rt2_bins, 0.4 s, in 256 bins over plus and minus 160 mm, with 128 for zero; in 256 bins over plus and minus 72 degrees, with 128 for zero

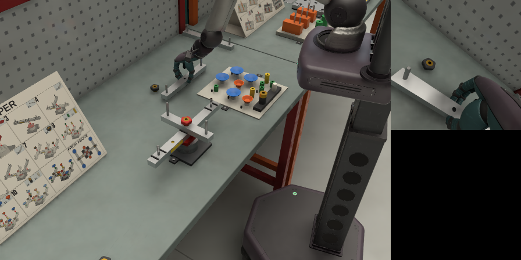R 589 -57 28, 0 1 -100, 96 -27 0, 25, tips 15 26 124, 24 65 126, 6 66 125, -10 43 56, -22 42 51. Base. Camera 81 1179 909, 27 -71 -65, -94 -35 0

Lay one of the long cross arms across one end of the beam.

0 121 159 193 128 128 141 229 128 128 128 128 128 128 128 128 128 128 128 128 128 128 128 128 128 128
